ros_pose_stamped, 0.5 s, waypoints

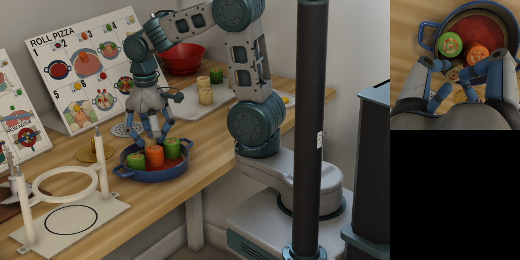R 508 123 50, 0 0 -100, 38 93 0, 30, tips 0 -25 157, 21 0 125, 0 24 157, -21 0 125. Camera -734 979 812, 70 -57 -44, -65 -76 -5
pose: {position: {x: 0.5077, y: 0.1232, z: 0.0501}, orientation: {x: -0.191, y: -0.982, z: 0.000, w: 0.001}}
gripper: {position: 0.0295}
thumb: {thumb_x: 0.0000, thumb_y: -0.0249, thumb_z: 0.1571}
index: {index_x: 0.0208, index_y: 0.0000, index_z: 0.1246}
middle: {middle_x: 0.0000, middle_y: 0.0237, middle_z: 0.1570}
ring: {ring_x: -0.0208, ring_y: 0.0000, ring_z: 0.1246}

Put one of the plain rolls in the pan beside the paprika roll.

pose: {position: {x: 0.5078, y: 0.1233, z: 0.0470}, orientation: {x: -0.191, y: -0.982, z: 0.000, w: 0.000}}
gripper: {position: 0.0184}
thumb: {thumb_x: 0.0000, thumb_y: -0.0297, thumb_z: 0.1556}
index: {index_x: 0.0209, index_y: 0.0000, index_z: 0.1245}
middle: {middle_x: 0.0000, middle_y: 0.0215, middle_z: 0.1537}
ring: {ring_x: -0.0209, ring_y: 0.0000, ring_z: 0.1245}
